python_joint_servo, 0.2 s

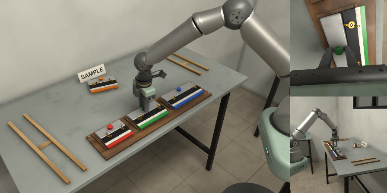R joints 9 45 8 86 -7 50 142, 632 -33 52, 0 0 -100, -64 77 0, 32. Torso joints 535. Camera 480 813 768, 13 -78 -61, -99 -17 0
arm.servo_j([0.150, 0.781, 0.139, 1.497, -0.125, 0.869, 2.474])
arm.gripper.move(0.032)
torso.move(0.535)

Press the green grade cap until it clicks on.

arm.servo_j([0.149, 0.775, 0.139, 1.496, -0.124, 0.876, 2.473])
